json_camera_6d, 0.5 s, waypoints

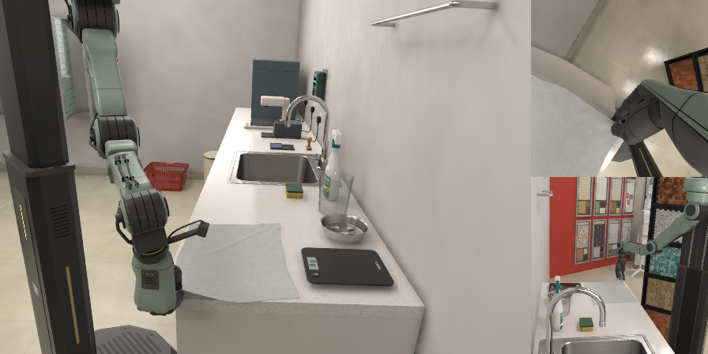R -199 257 817, 3 35 94, -8 94 -34, 0, tips 19 44 148, 27 61 150, 5 59 148, -16 58 146. Camera 543, 5 -94 -32
{"arm": {"position": [-0.199, 0.257, 0.817], "rotation": [0.996, 0.070, -0.054, -0.084, 0.935, -0.343], "gripper": 0.000, "thumb": [0.019, 0.044, 0.148], "index": [0.027, 0.061, 0.150], "middle": [0.005, 0.059, 0.148], "ring": [-0.016, 0.058, 0.146]}}

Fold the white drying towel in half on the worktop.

{"arm": {"position": [-0.200, 0.246, 0.816], "rotation": [0.994, 0.081, -0.069, -0.103, 0.882, -0.460], "gripper": 0.000, "thumb": [0.021, 0.056, 0.144], "index": [0.026, 0.050, 0.146], "middle": [0.006, 0.056, 0.148], "ring": [-0.016, 0.058, 0.146]}}
